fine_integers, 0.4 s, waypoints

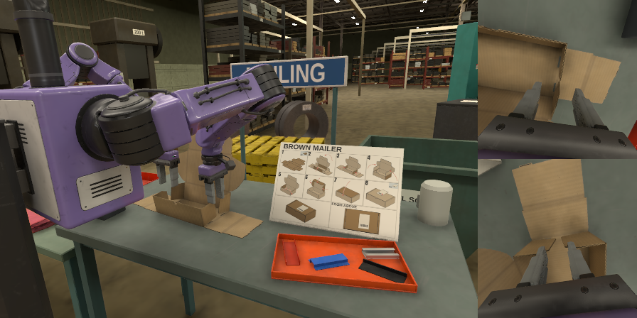R 475 -59 81, 4 0 -100, -100 -1 -4, 37. L 470 169 98, 0 0 -100, -1 100 0, 56. Base. Camera -247 -694 476, 78 57 -27, 58 -81 -4
47453,-5916,8107,-22117,21916,-362,3718,47032,16940,9828,169,-31402,5,5636,0,0,0

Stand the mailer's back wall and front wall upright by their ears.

47624,-6033,6229,-21554,21377,-1574,2406,47278,16931,9651,169,-31367,5,5636,7,0,4
